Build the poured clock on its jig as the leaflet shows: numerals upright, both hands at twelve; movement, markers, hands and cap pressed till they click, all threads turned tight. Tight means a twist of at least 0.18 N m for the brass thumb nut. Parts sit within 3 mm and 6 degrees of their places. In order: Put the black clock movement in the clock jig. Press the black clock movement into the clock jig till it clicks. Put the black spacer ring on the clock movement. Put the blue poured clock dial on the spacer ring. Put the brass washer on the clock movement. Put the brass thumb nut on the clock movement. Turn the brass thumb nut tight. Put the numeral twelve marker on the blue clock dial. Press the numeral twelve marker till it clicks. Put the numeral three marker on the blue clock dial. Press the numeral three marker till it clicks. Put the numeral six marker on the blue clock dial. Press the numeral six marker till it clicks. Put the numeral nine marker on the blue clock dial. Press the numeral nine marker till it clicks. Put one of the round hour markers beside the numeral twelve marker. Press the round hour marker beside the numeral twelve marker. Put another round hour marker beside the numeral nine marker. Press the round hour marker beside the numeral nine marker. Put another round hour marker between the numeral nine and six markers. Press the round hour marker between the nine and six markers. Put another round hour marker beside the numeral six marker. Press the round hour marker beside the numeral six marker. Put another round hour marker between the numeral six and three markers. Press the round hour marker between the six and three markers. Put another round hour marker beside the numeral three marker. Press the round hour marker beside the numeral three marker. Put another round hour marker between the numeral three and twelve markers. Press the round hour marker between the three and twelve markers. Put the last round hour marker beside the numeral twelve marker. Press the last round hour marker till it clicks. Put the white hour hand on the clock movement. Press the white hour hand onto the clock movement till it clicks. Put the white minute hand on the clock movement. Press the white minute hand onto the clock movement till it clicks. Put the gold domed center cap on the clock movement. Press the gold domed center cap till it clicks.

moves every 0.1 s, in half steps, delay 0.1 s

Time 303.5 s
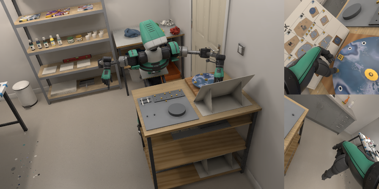C536 R400770661500600500486500401070t515488623i516602625m506544574r490540566l478539560e371764752 L624791660500600500532500595023t515474626i523436625m506435625r490460566l478461560e624769760

L402494498t500499499e501494503
L391500497
L386500497
L384502498
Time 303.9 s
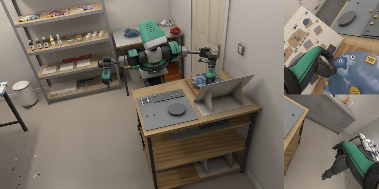C536 R400769661500600500486500401070t515488623i516602625m506544574r490540566l478539560e371764752 L606790660500600500532500595025t516474625i523434625m506434625r490460566l478461560e624768761

L384500498
L385500499
L385500499500498500500e487502456
L385500499
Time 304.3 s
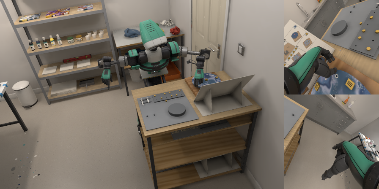C536 R400770661500600500486500401070t515488623i516602625m506544574r490540566l478539560e371764752 L578790660500600500532500595025t516474625i523434625m506434625r490460566l478461560e622770753

L385500499
L385498496
L385498496
L384500498
